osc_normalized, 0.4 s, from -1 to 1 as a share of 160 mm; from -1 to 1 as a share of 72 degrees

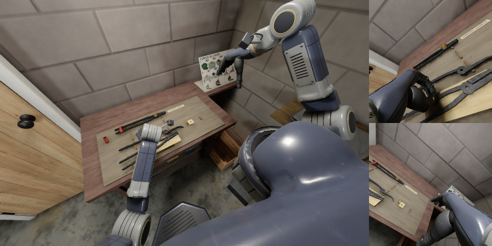R 407 -432 393, 0 0 -100, 100 0 0, 96, tips 15 -12 123, 21 106 124, 4 106 125, -13 107 122, -28 104 102. L 500 -63 85, 0 1 -100, -99 -14 -1, 0, tips 16 -42 121, 23 -55 123, 6 -55 123, -10 -40 61, -21 -40 56. Base. Camera 99 -42 668, 55 -32 -77, -51 -86 0

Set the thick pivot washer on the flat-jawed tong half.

[0.000, 0.000, 0.000, 0.000, 0.000, 0.000, -1.00, 0.000, 0.000, 0.000, 0.000, 0.000, 0.000, 0.000, 0.000, 0.000, 0.000, 0.000, 0.000, 0.000, 0.000, 0.000, -0.004, 0.001, 0.076, 0.000, 0.000, 0.000, 0.69, -0.005, 0.042, 0.014, 0.004, -0.027, 0.008, 0.001, -0.022, 0.010, 0.000, -0.001, 0.020, -0.001, -0.002, 0.009, 0.000, 0.000, 0.000]
